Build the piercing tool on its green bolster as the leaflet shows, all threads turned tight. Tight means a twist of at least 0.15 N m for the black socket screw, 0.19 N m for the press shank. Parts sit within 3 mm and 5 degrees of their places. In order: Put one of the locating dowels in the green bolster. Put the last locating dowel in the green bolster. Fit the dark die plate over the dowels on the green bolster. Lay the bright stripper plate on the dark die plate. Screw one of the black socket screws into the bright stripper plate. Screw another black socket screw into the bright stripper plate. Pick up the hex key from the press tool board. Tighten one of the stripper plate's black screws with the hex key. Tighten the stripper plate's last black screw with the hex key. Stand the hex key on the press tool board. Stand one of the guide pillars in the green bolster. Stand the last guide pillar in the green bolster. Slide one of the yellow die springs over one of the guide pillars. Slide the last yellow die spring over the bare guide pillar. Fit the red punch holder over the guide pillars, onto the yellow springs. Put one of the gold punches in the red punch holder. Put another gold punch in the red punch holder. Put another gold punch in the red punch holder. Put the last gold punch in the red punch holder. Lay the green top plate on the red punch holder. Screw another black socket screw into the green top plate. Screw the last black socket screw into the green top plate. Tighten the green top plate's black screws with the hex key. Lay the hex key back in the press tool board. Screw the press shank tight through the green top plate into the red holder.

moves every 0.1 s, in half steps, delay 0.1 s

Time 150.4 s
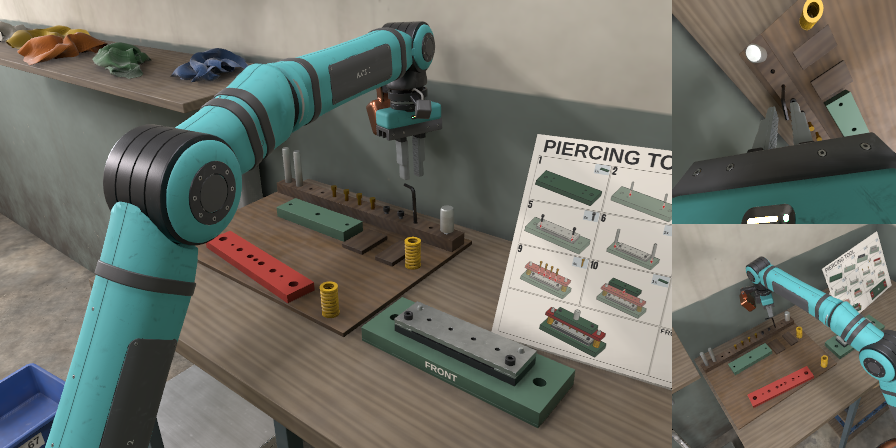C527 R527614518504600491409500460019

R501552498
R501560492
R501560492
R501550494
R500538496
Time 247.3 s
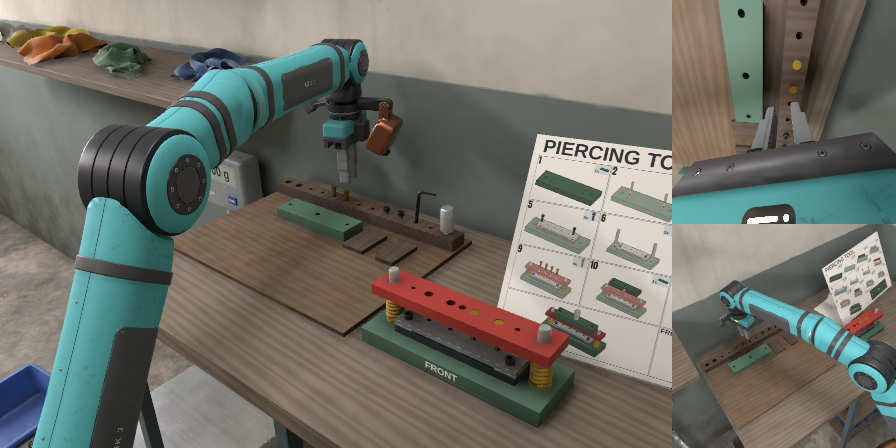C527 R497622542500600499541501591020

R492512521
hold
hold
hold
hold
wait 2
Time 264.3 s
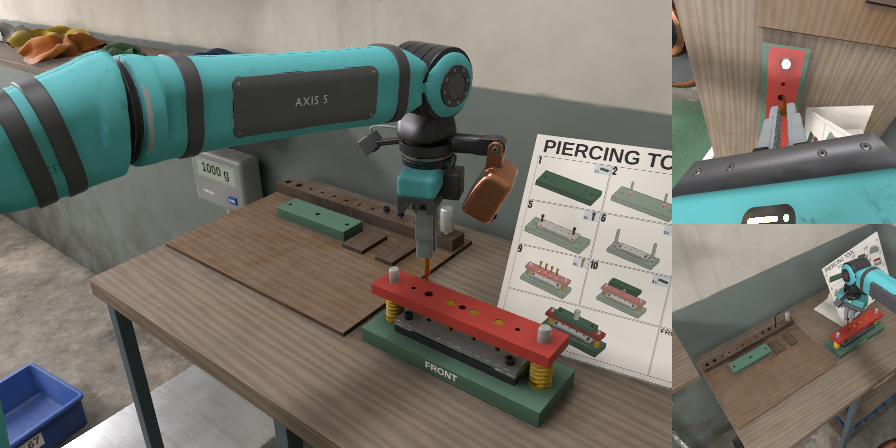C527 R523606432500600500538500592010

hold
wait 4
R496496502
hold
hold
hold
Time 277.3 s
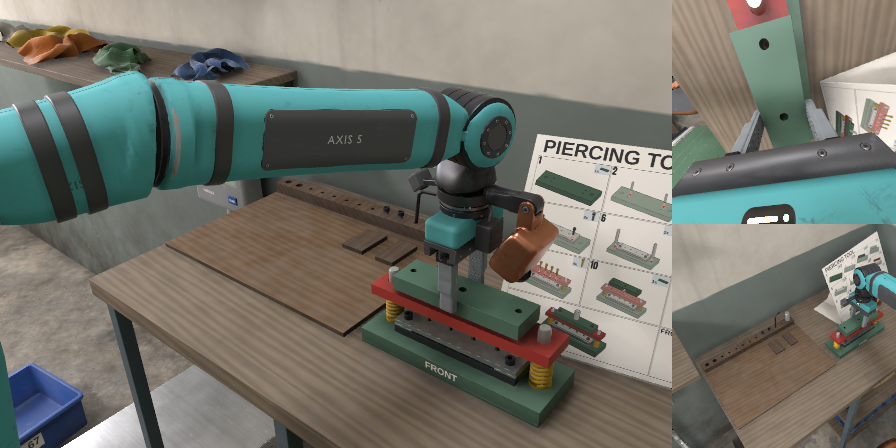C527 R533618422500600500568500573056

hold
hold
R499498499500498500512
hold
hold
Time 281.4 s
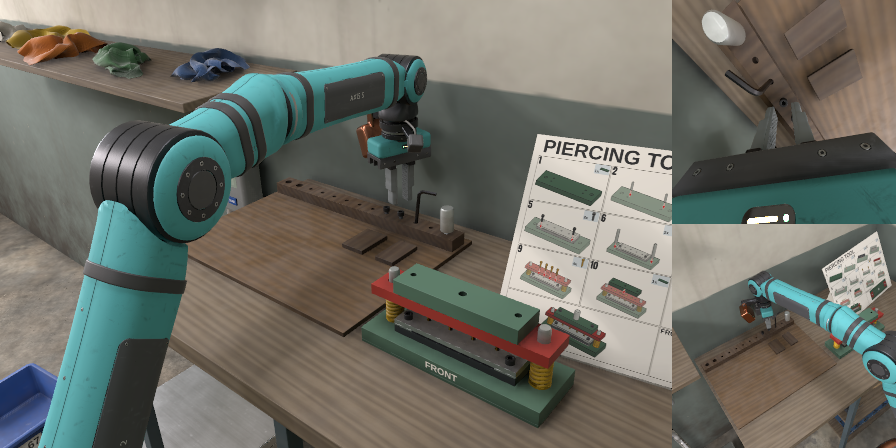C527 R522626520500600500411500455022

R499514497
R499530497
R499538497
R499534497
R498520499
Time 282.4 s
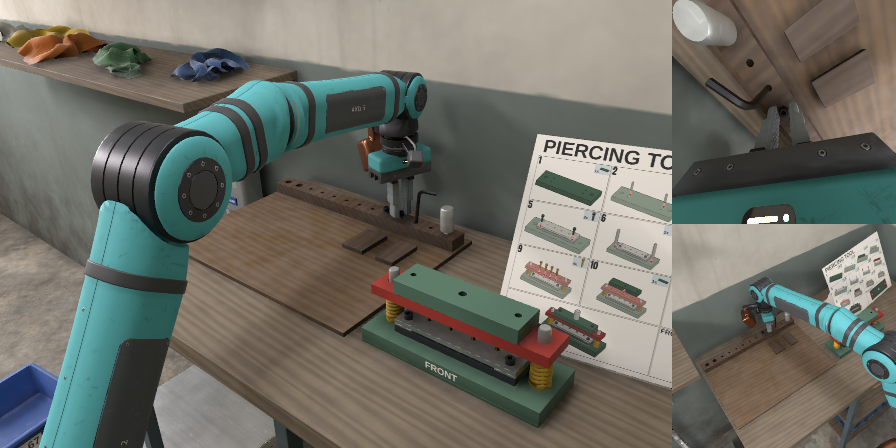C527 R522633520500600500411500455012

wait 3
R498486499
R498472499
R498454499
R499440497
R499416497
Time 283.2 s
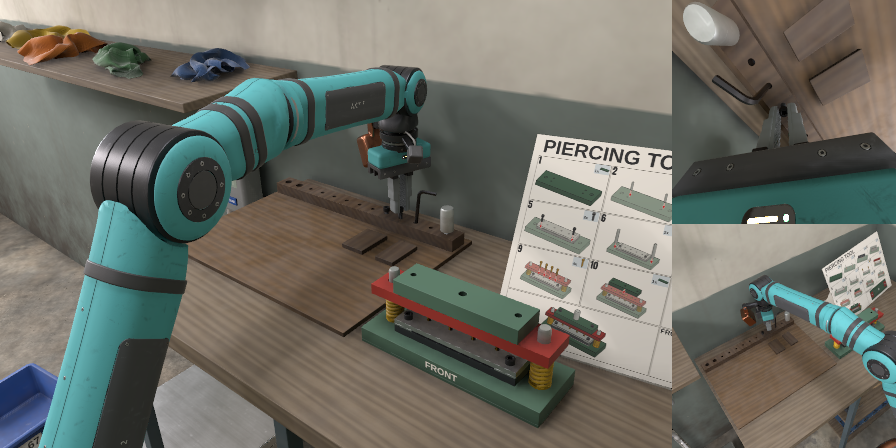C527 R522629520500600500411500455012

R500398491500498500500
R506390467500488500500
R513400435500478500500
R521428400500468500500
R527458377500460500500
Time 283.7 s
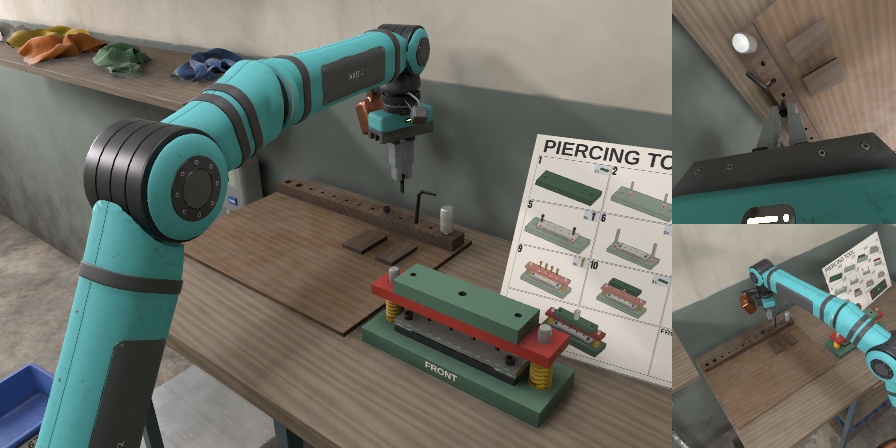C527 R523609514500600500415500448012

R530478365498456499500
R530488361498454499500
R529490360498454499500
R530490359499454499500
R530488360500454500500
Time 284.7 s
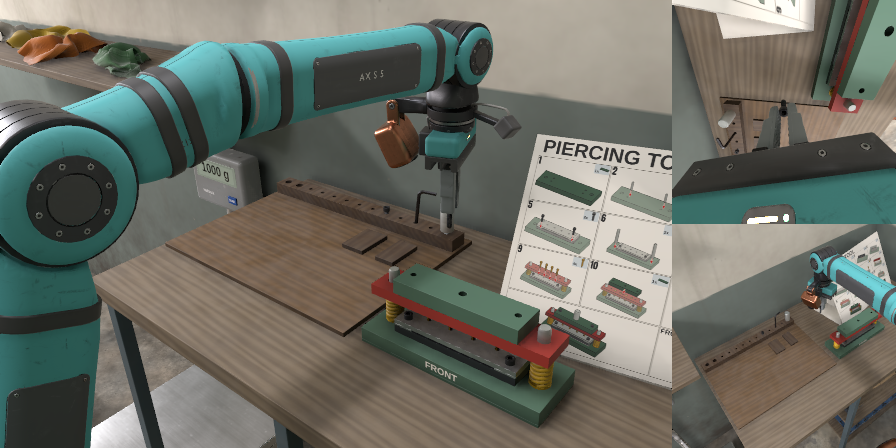C527 R537604457500600501465501406012

R530488359497454499500
R531488359498454499500
R530490358498454498500
R529492361498454500500
R525498374498458500500
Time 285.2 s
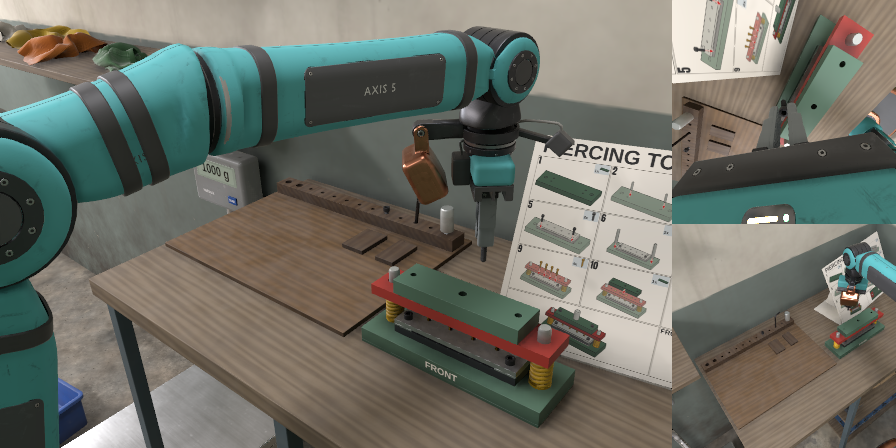C527 R543602427500600501498501400012

R522502392500464500500
R516508421498474498500
R511510447498484498500
R505508472498492500500
hold
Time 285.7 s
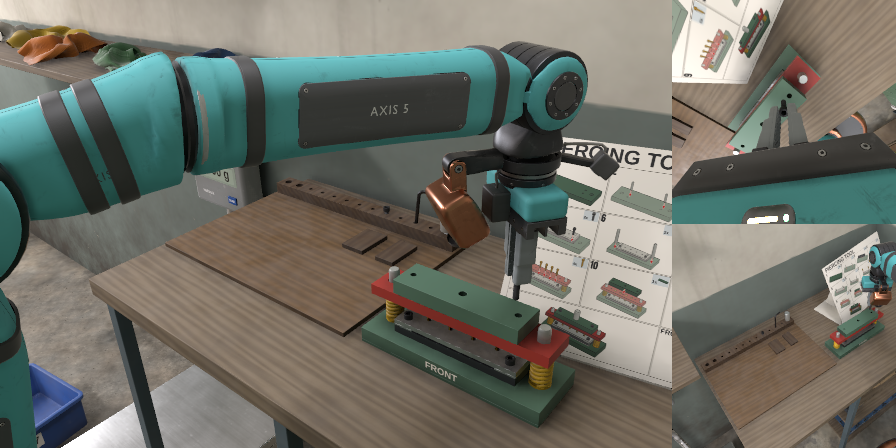C527 R548604409500600500519500402012

hold
hold
hold
R498508500
R496520499
R496532499
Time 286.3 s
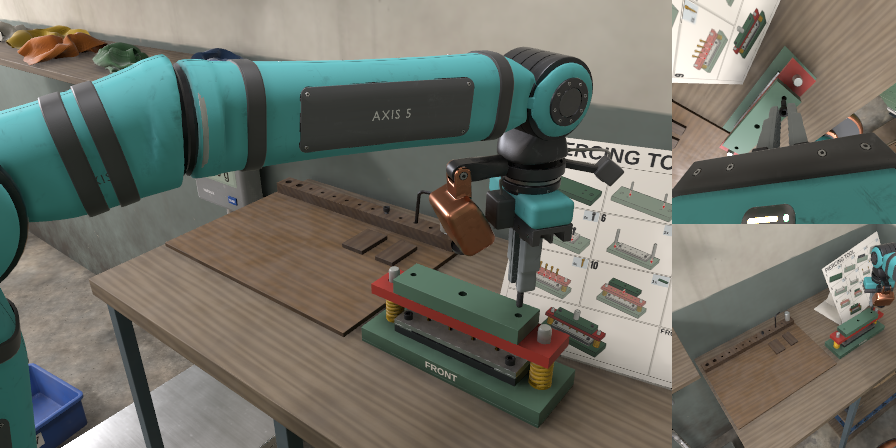C527 R548605408500600500520500402012

R496538499
R498538500
R498534500
R498522500
hold
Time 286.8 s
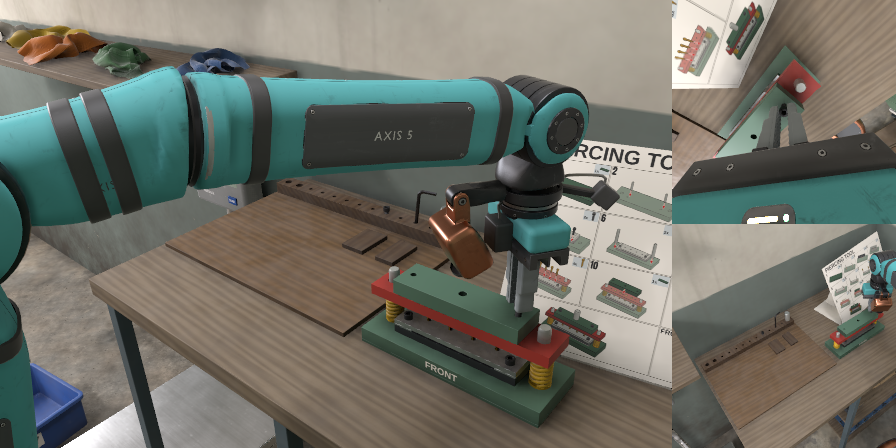C527 R548613408500600500520500402012

hold
hold
R496500499500546500500
R496500499500592500500
R496500497500628500500
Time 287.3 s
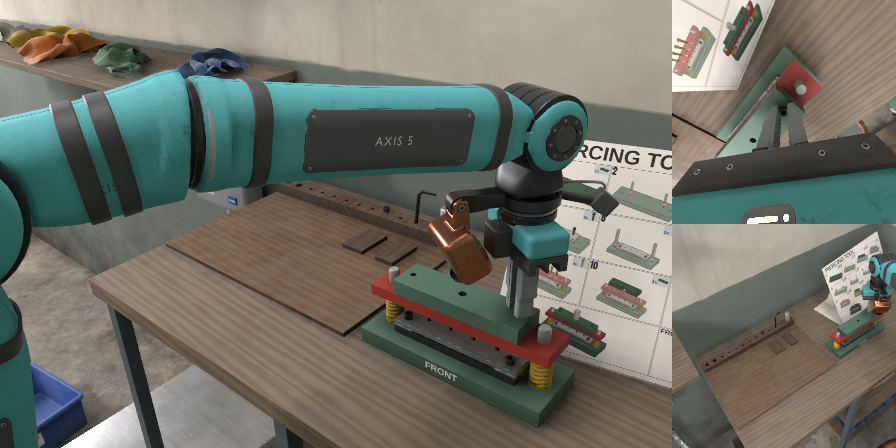C527 R548614408500600500508500400012

R498500498502640500500
R498500498502642500500
R497500499500644500500
R496500498500644500500
R497500497500644500500
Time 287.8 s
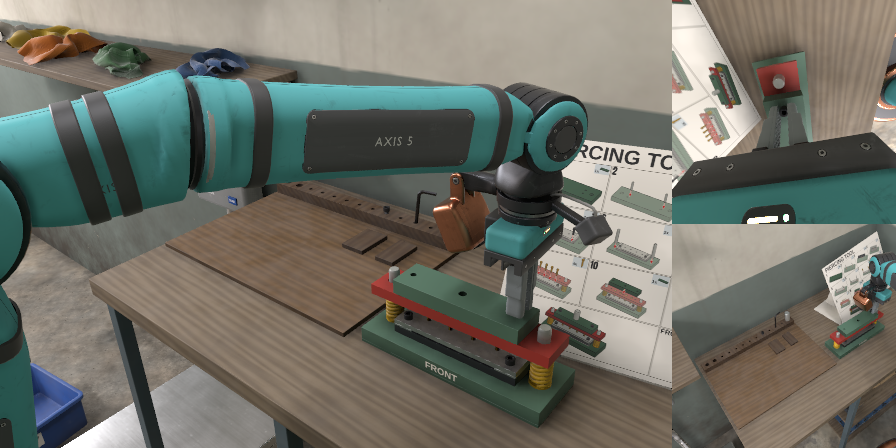C527 R548614408500600500420500439012

R497500498500644500500
R496500499500644500500
R496500497500644500500
R496500498500644500500
R498500499500644500500
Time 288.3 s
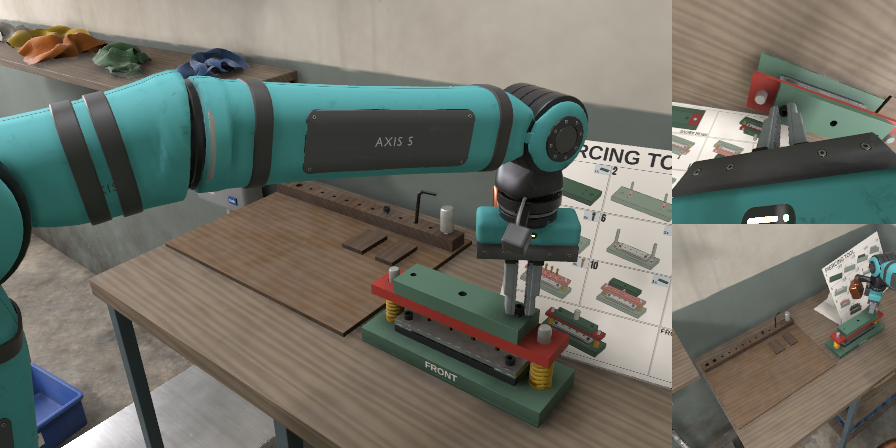C527 R548614408500600500407500538012

R496500497498644501500
R496500498498644501500
R497500498500644500500
R496500498500644500500
R496500499500644500500
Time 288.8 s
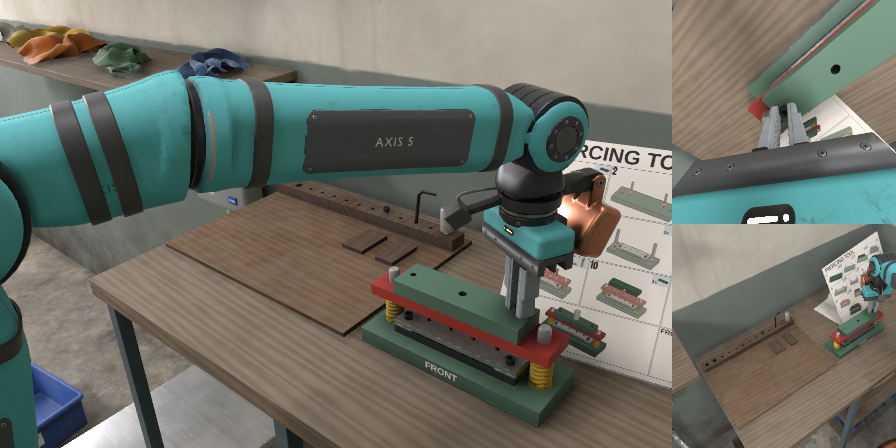C527 R548614408500600500486500599012

R496500498500644502500
R496500499498644502500
R497500499498644501500
R496500498498644501500
R496500499500644500500
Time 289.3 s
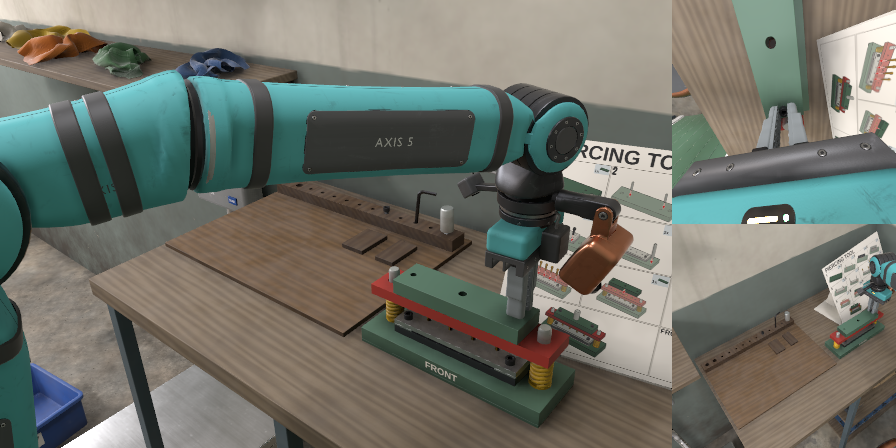C527 R548614408500600500578500563011

R496500500500644500500
R496500499499644502500
R496500499500644502500
R496500498500644502500
R498500499500636500500
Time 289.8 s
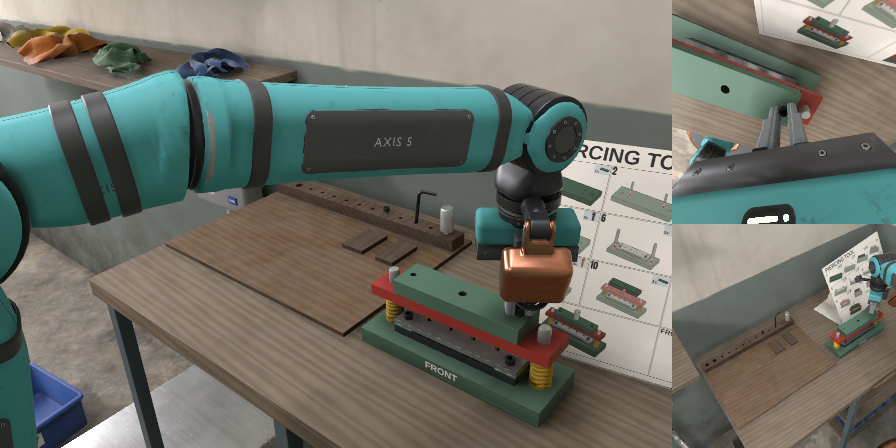C527 R548614408500600500593500464011

R497500499501598502500
hold
R497500500501520501500
hold
hold
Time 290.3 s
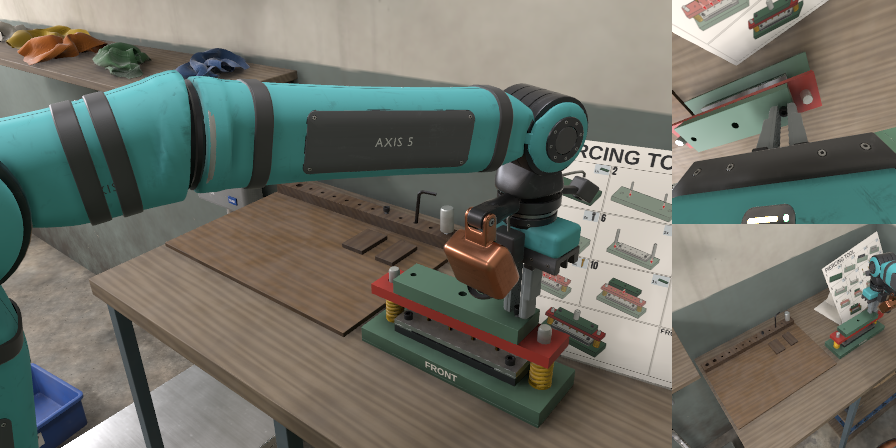C527 R548614408500600500563500422011

hold
R498500499500500500510
R498500499500500500507
hold
hold
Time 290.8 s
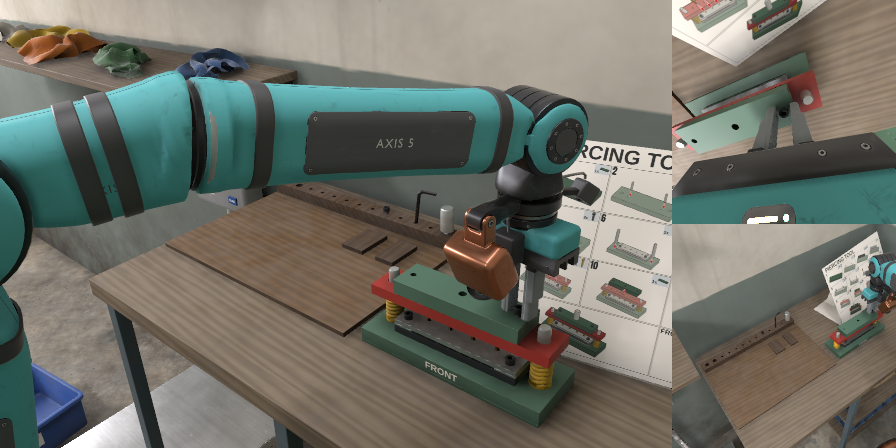C527 R548614408500600500562500422018

R496496499500476500500
R496496499500430500500
R497496500500390500500
R499496499501366499500
R499496498502360499500
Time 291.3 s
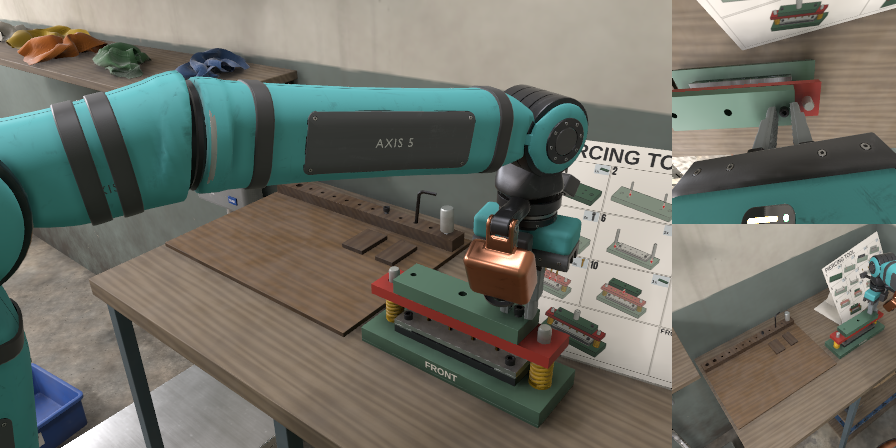C527 R548614408499600500593501462018

R497496499500358500500
R496498499500356498500
R498498500500356498500
R496498499500356498500
R498496499500358500500
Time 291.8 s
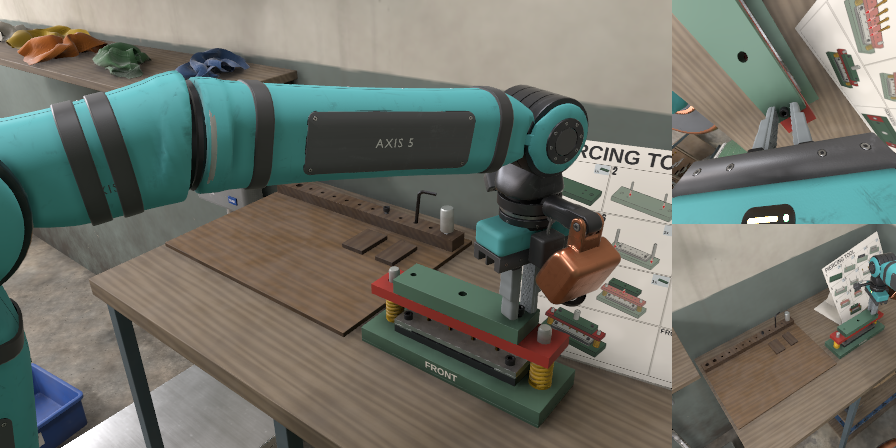C527 R548614408500600500579500561018

R497496498500358500500
R499496498500356500500
R497496499502356499500
R498496499502356499500
R498496498500358500500
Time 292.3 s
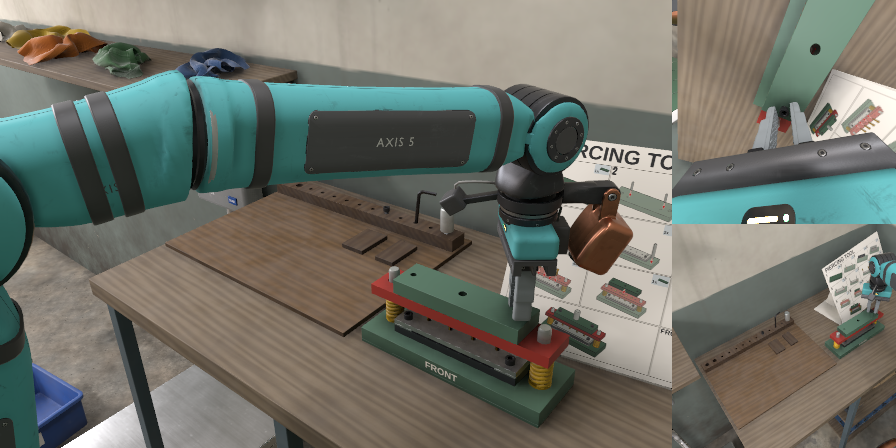C527 R548614408500600500487500599018

R498498498500358500500
R498498499500356500500
R497498501501356498500
R497496500501356499500
R497496500500358500500
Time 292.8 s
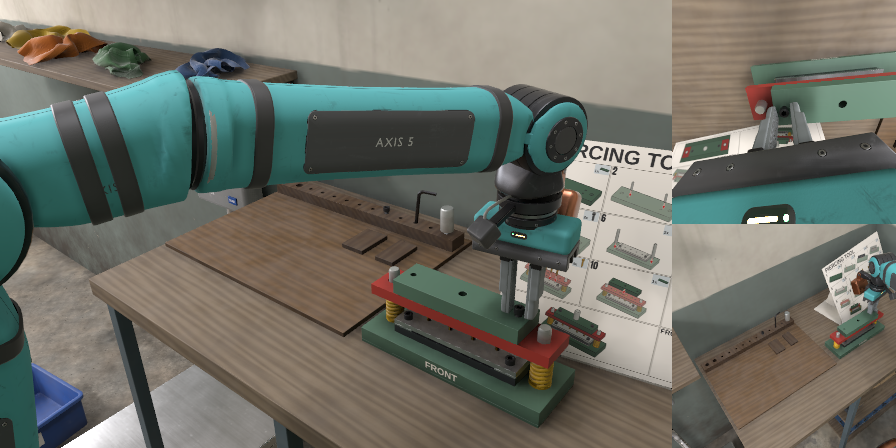C527 R548614408500600500408500539018

R497496499500358500500
R498496498500356500500
R498496498500356500500
R496496499500356500500
R498498499500358500500
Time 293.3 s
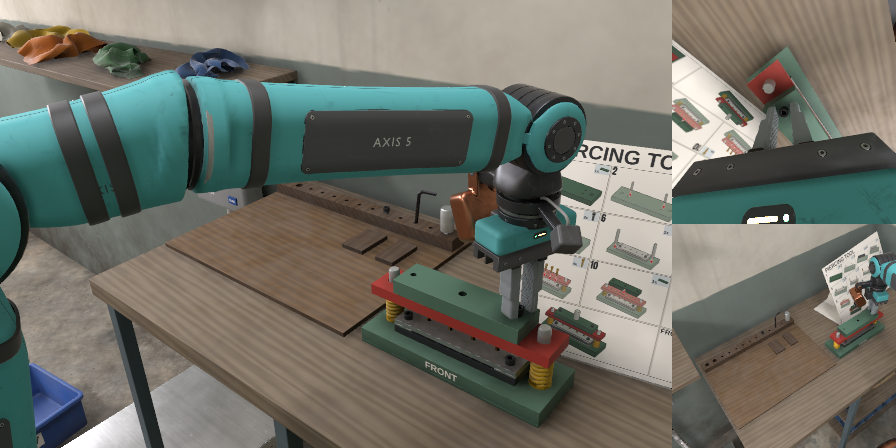C527 R548614408501600500420501440018

R498498499500358500500
R499496498500356500500
R497496499498356501500
R497496499498382501500
R498498500500426500500
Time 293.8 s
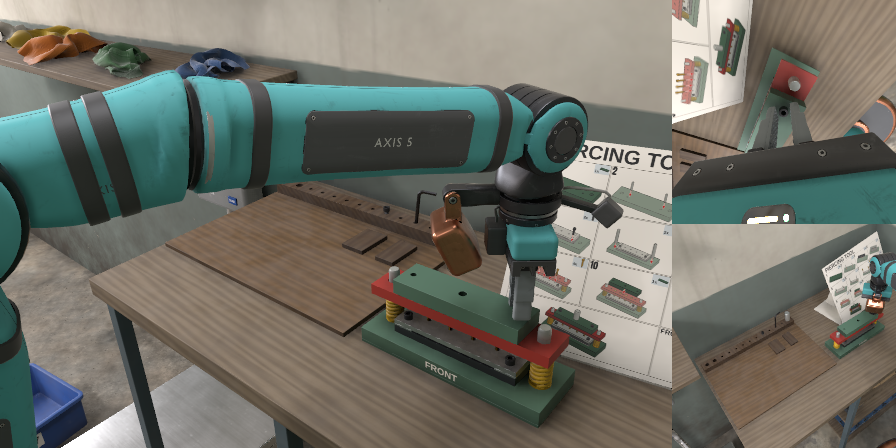C527 R548614408500600500508500400018

R498498500
hold
R496496499500498500481
hold
hold
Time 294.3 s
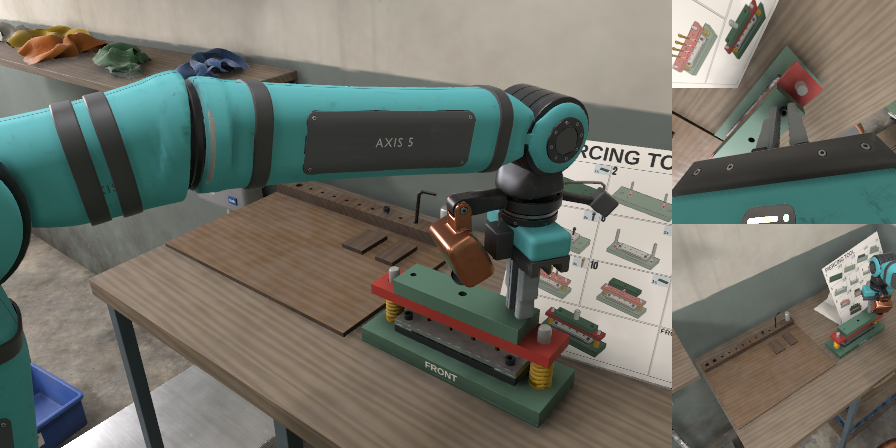C527 R548614408500600500523501403012

hold
R496496499500526500500
R496496499500570500500
R496498497500610500500
R498498498500632500500
R498498498500640500500
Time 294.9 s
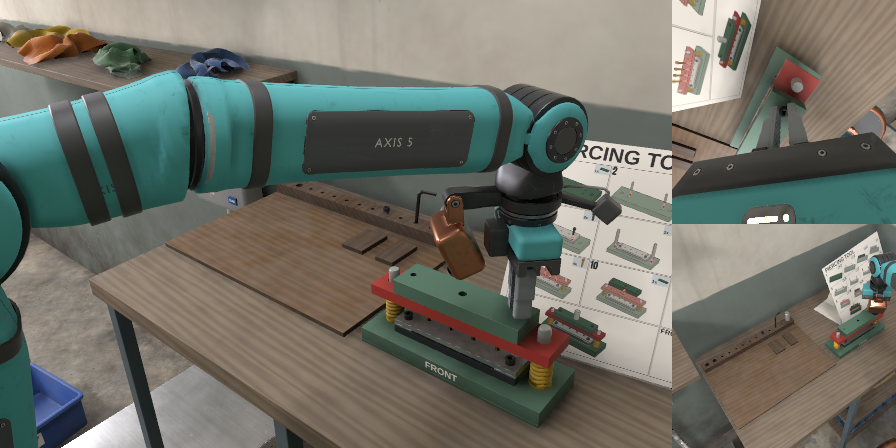C527 R548614408500600500482500402012

R498498499500644500500
R497496499500644500500
R496496498500644500500
R497498498500644500500
R496498498500644500500
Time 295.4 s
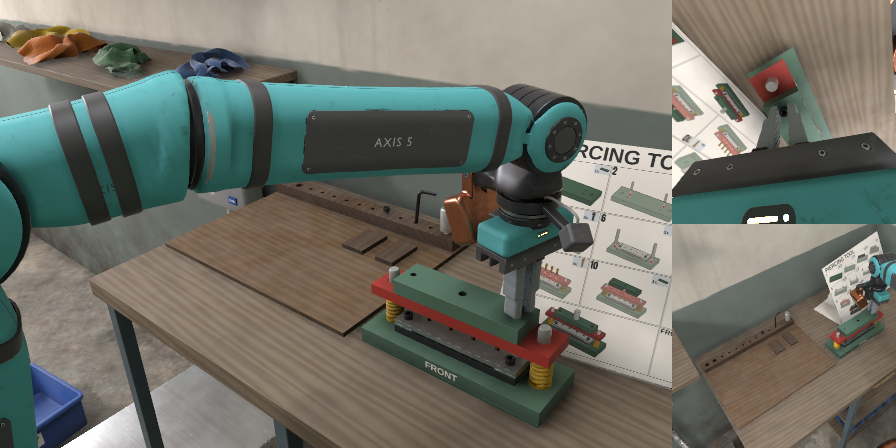C527 R548614408500600500406500466012

R496498499500644500500
R496498498500642500500
R498498498500642500500
R497498499500642500500
R497498499500644500500
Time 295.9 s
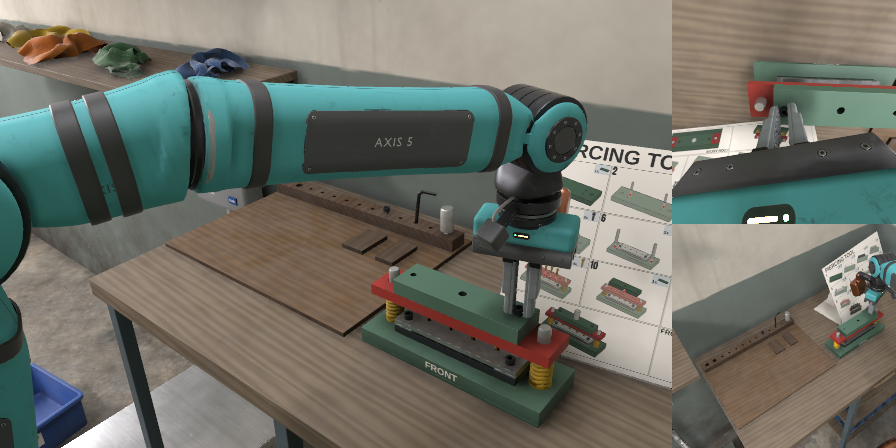C527 R548614408500600500423500564012

R496498499500644500500
R497498498500644500500
R496498499500644500500
R496498497500644500500
R498498498500642500500
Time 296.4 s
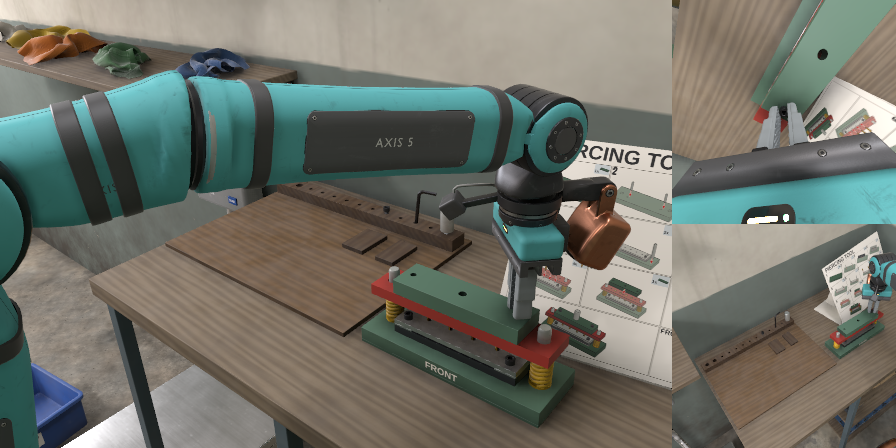C527 R548614408500600500516500599012

R498498499500642500500
R497498499500642500500
R497498500500644500500
R497498497500644500500
R496498498500644500500
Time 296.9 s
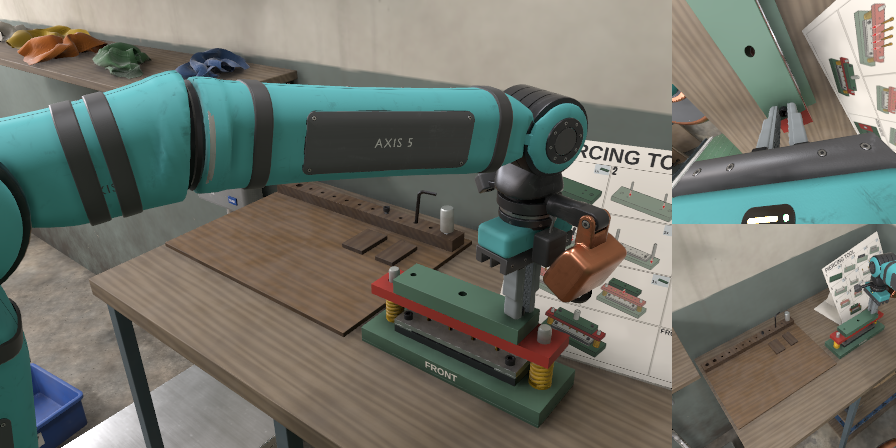C527 R548614408500600500593500536012

R496498499500644500500
R498498498500642502500
R498498498500642502500
R497498499501618502500
R497496499500574500500
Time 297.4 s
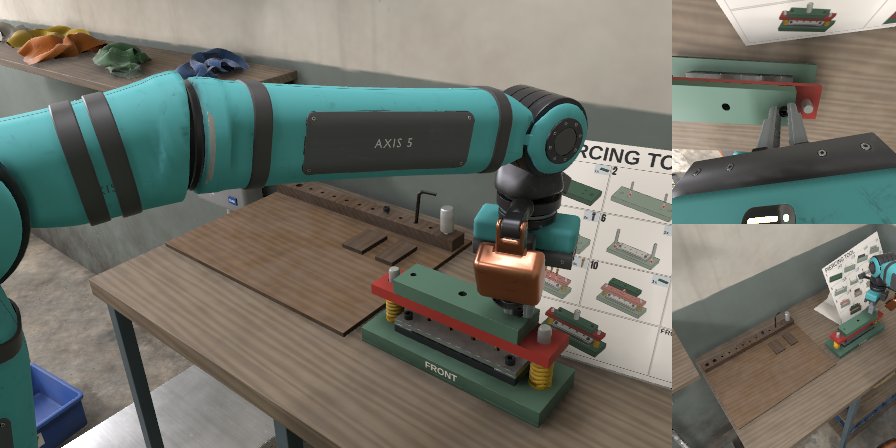C527 R548614408500600500578500438012

R496496498500534500500
hold
hold
hold
R497496498500500500510
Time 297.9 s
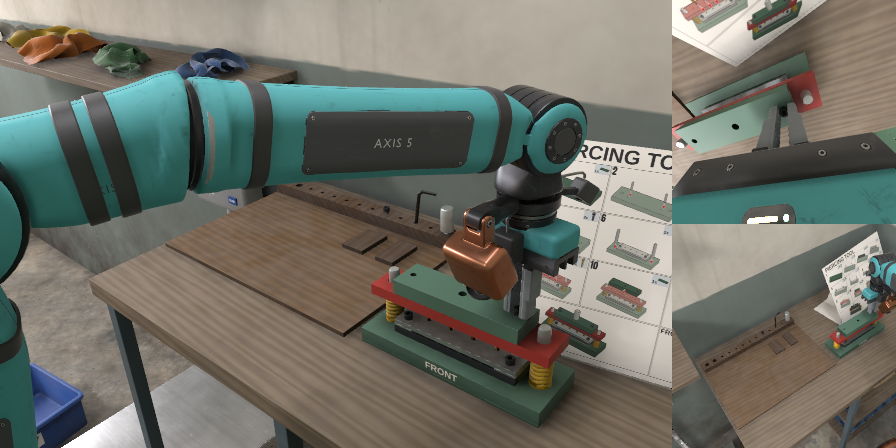C527 R548614408500600500562500422012

R497496498500500500506
hold
hold
R497498500500492500500
R497498500500452500500
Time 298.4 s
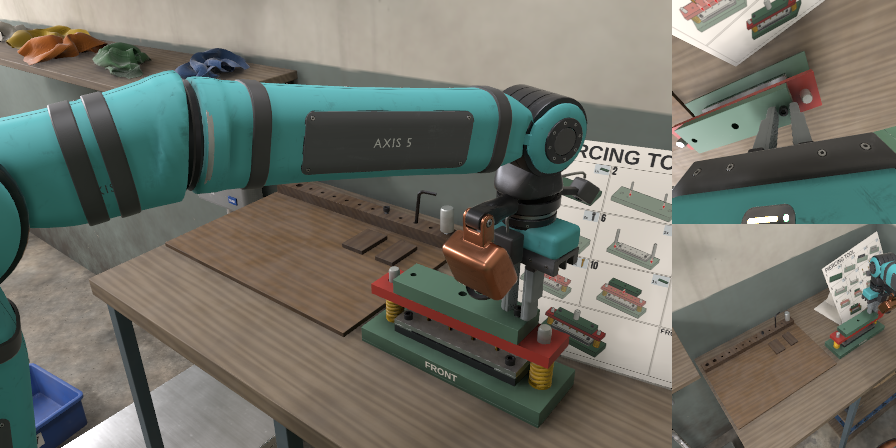C527 R548614408500600500562500422018

R497498500500408500500
R499498499500376500500
R499496498500362500500
R497496499500358500500
R498496499500356500500
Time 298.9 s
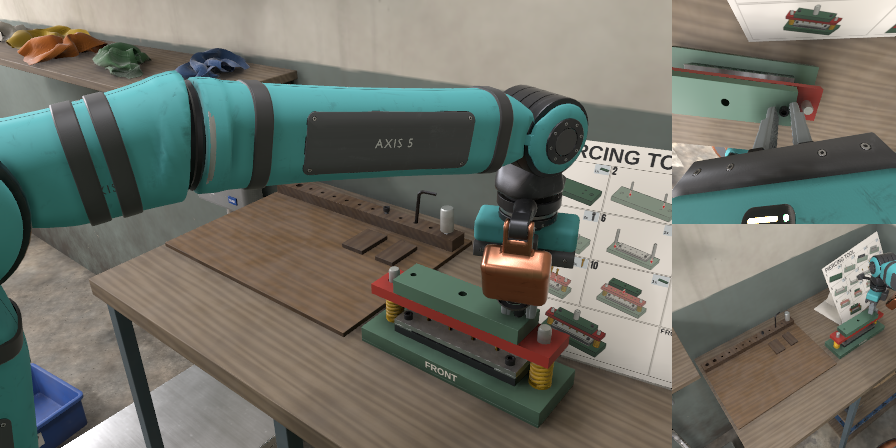C527 R548614408499600500598501482018

R498498500500356498500
R498498500500356498500
R498498499501358498500
R497498498500358500500
R497498497500358500500
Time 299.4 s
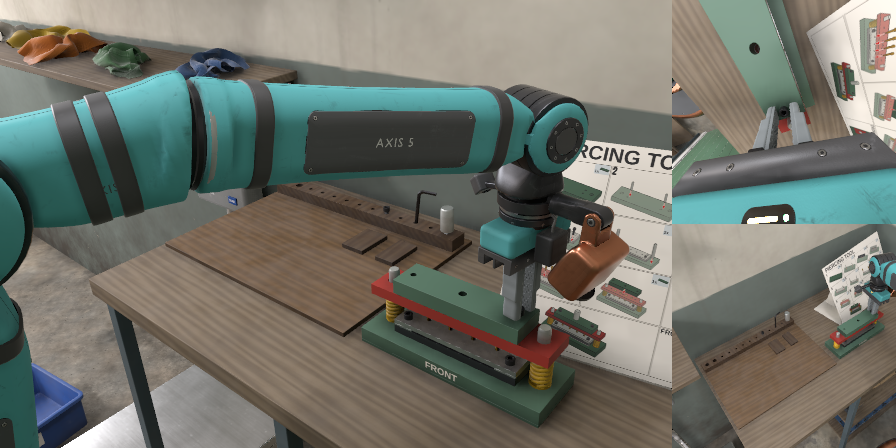C527 R548614408500600500565500576018

R497496500500356500500
R497496499500356500500
R498496500502356500500
R498498500502356500500
R498498500500358500500
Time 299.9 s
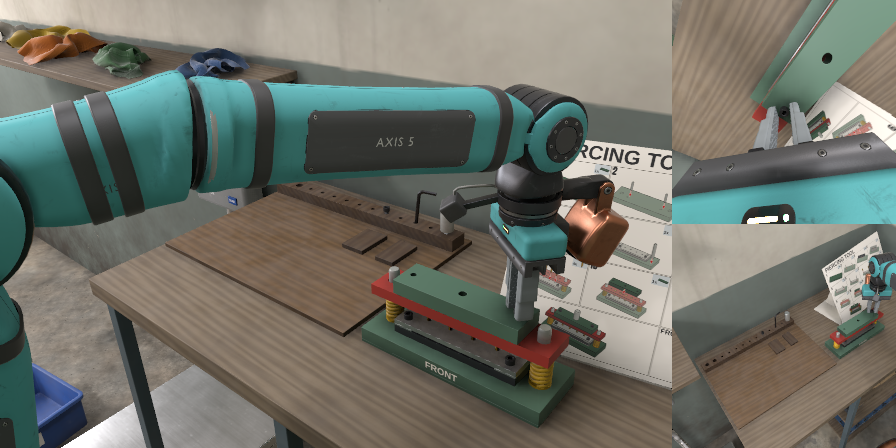C527 R548614408500600500467500594018

R496498498501358498500
R497496498500358500500
R497496497500356500500
R497496499500356500500
R498498501500356500500
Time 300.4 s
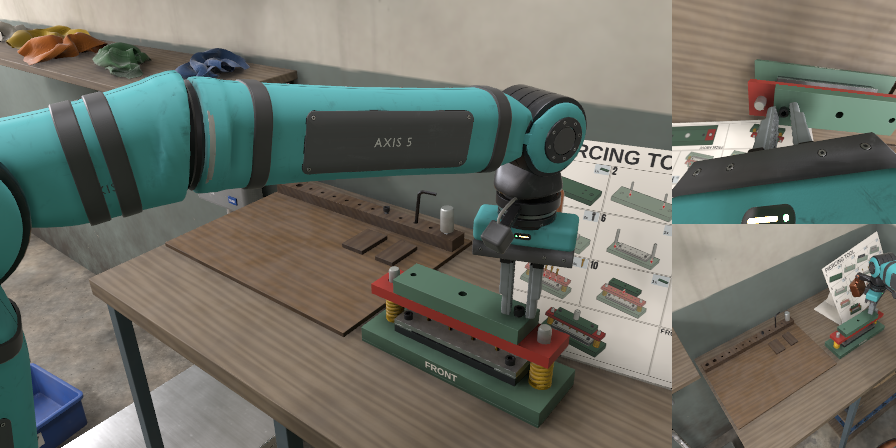C527 R548614408500600499402500520018

R498498500500356500500
R498498500500356500500
R498496499500358500500
R497496498500358500500
R497496497500358500500
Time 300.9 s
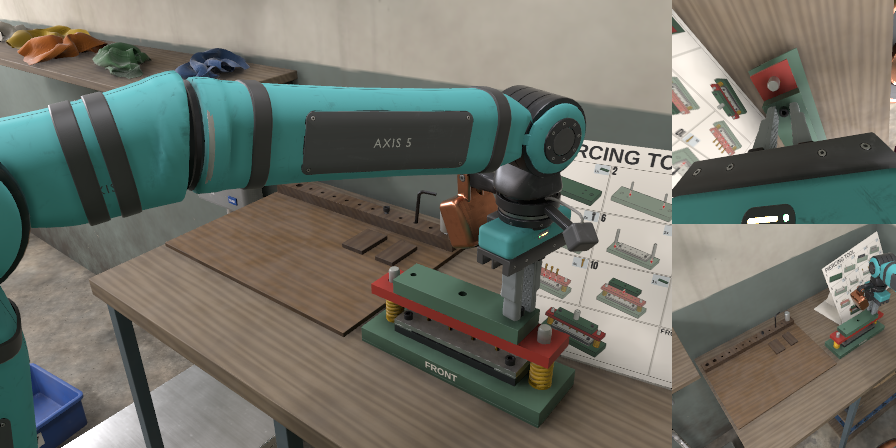C527 R548614408501600500434500425018

R497498500500356500500
R497498499500364500500
R498498500498402500500
R498496498
hold
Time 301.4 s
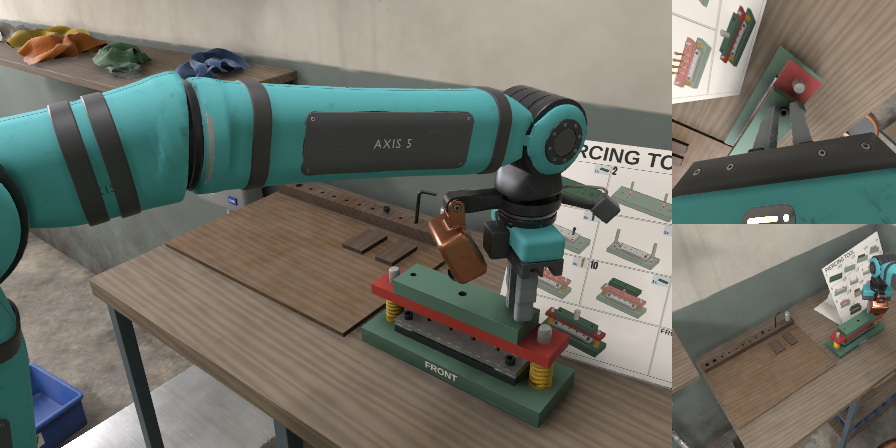C527 R548614408500600500519500402018

R498496500500496500482
hold
hold
hold
hold
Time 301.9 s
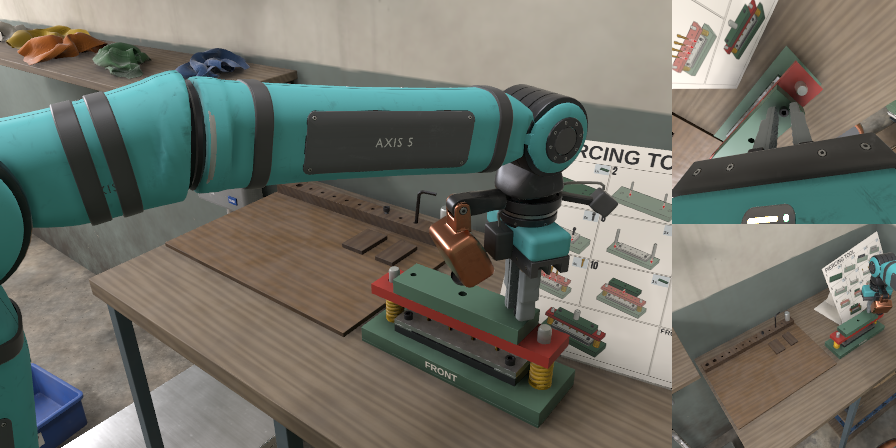C527 R548614408500600500523500403012

hold
R496498499500508500500
R496498499500546500500
R496498499500590500500
R496498497500624500500
R498498498500638500500
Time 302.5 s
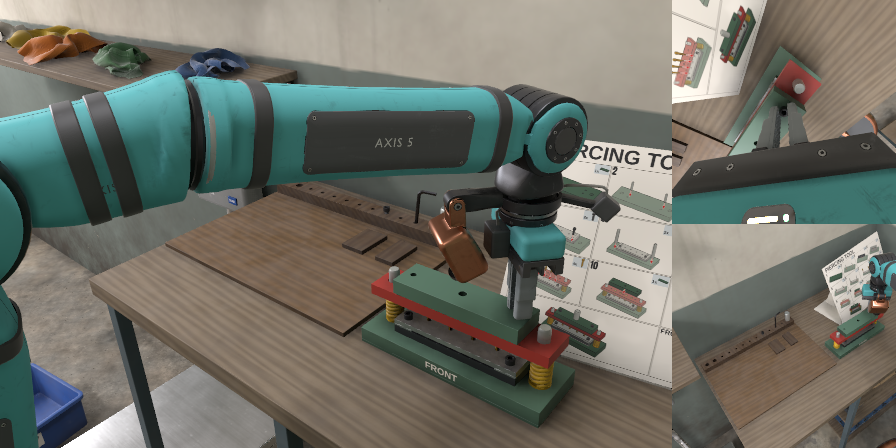C527 R548614408500600500492500400012

R498498498500642500500
R497498499500644500500
R497498499500644500500
R496498499500644500500
R497498498501642498500
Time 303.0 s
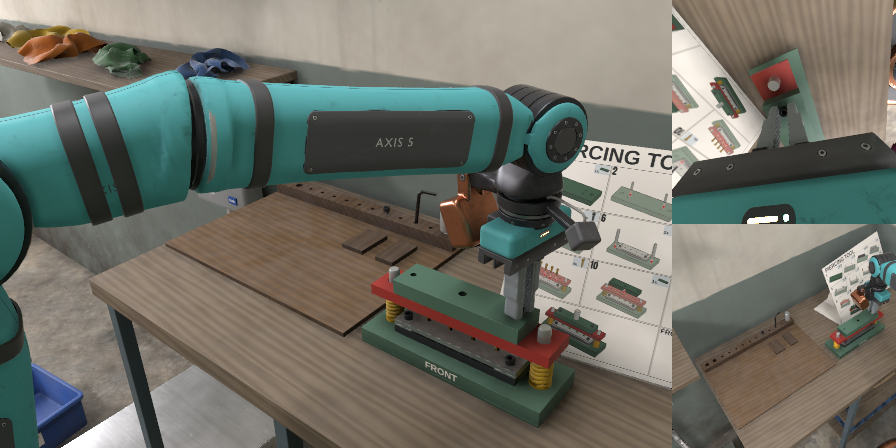C527 R548614408500600500410500456012

R496498499501642498500
R496498497500642500500
R498498498500644500500
R498498499500644500500
R497498499500644500500
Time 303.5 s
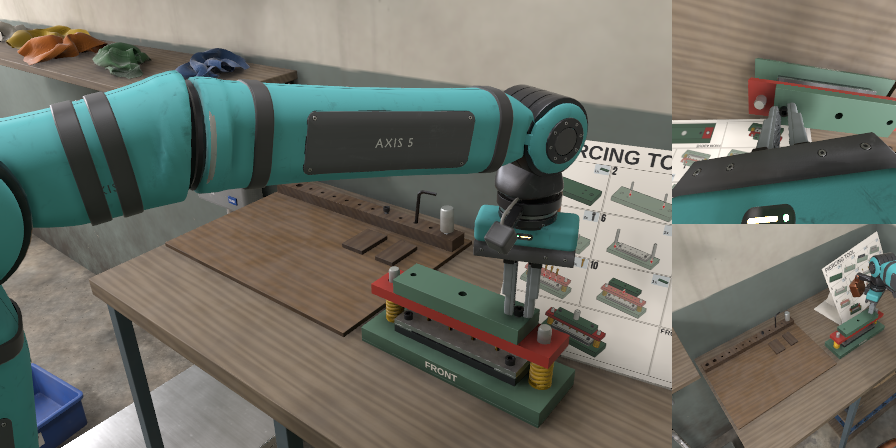C527 R548614408500600500417500555012

R497498500500644500500
R497498498500642500500
R496498498500642500500
R496498499500642500500
R498498498498644500500
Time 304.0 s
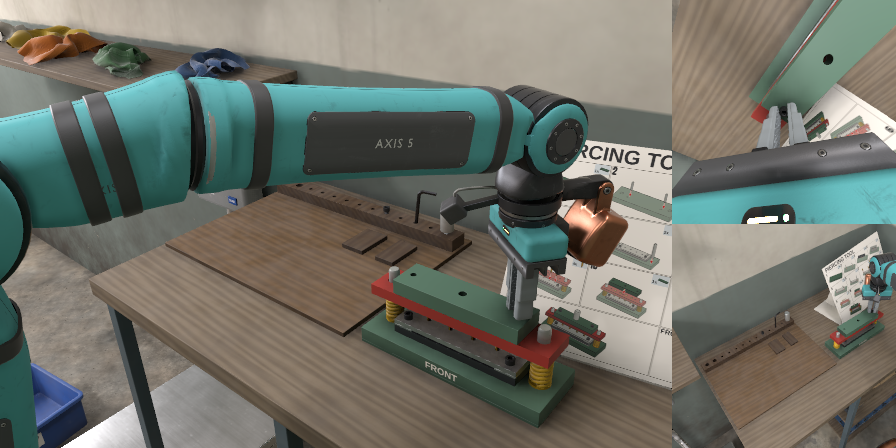C527 R548614408500600501506499600012

R498498498498644500500
R497498499498644501500
R497498499500644500500
R496498499500644500500
R497498498500642500500
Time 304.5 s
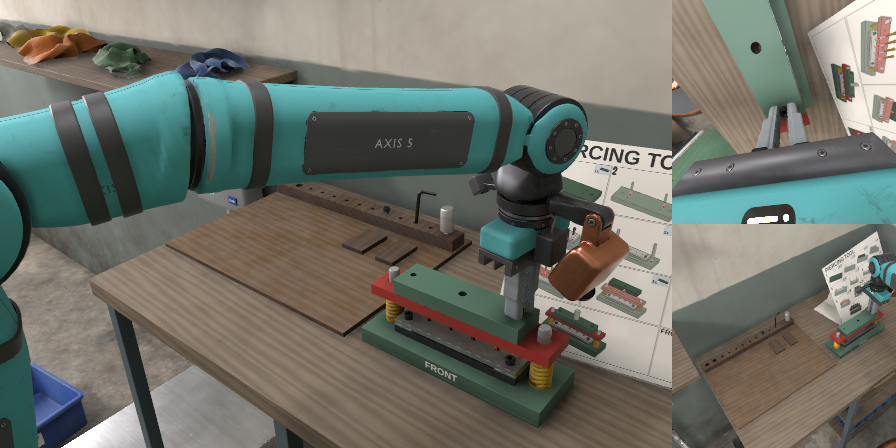C527 R548614408500600500589500545012

R496498499499642502500
R498498500500642502500
R498498498500644502500
R498498499500636500500
R497498499500598500500
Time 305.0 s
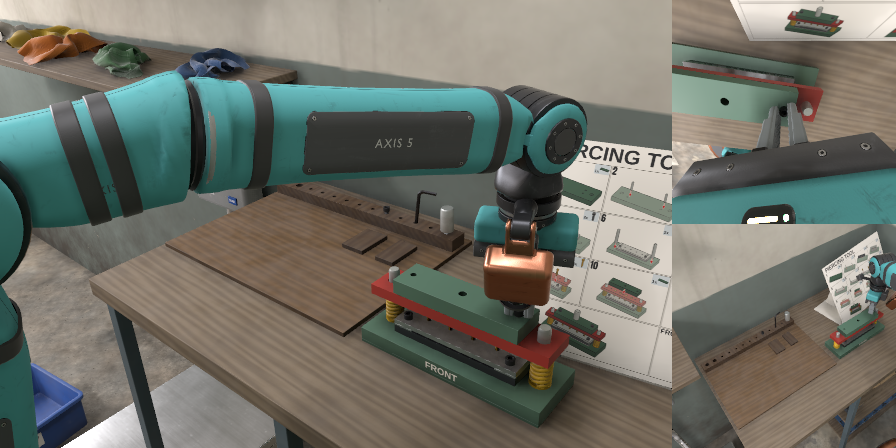C527 R548614408500600500584500446012

hold
hold
hold
R497498497500502500500
hold
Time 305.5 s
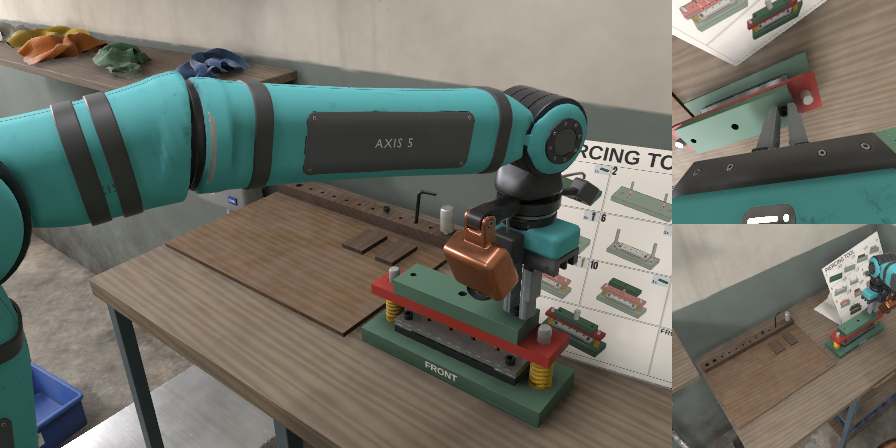C527 R548614408500600500563500422012

hold
hold
R497498498500500500510
R497498498500500500506
hold
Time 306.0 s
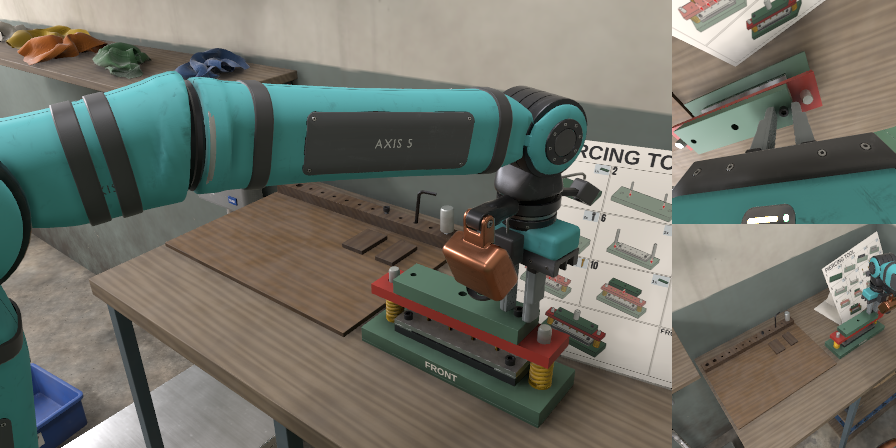C527 R548615408500600500562500422018

R497496500
R497496500500474500500
R497496500500430500500
R498498499500390500500
R499498499500368500500
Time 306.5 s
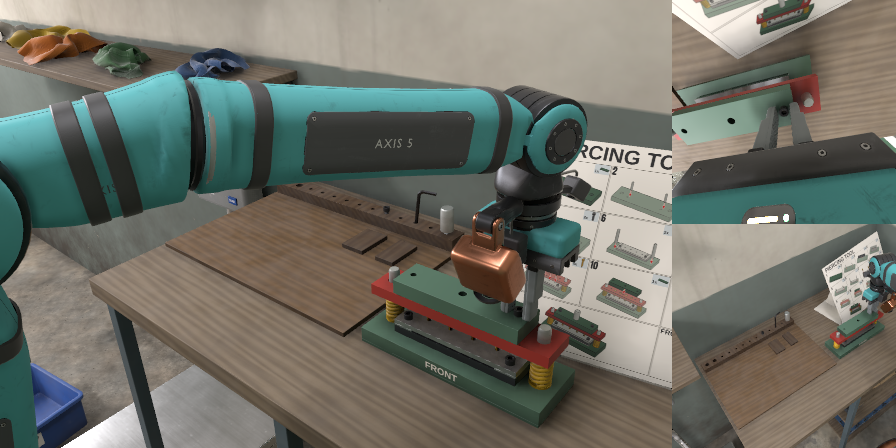C527 R548614408500600500583500445018

R497498499500360500500
R497496499500356500500
R498496500500356500500
R498496500500356500500
R498498500500356498500
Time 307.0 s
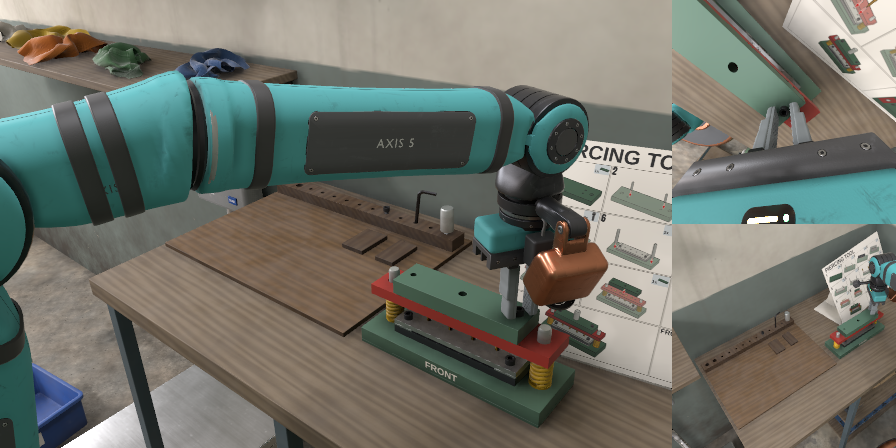C527 R548614408499600500590501543018

R496498498501358498500
R497498498501358498500
R496496498500358500500
R497496499500356500500
R498496499500356500500
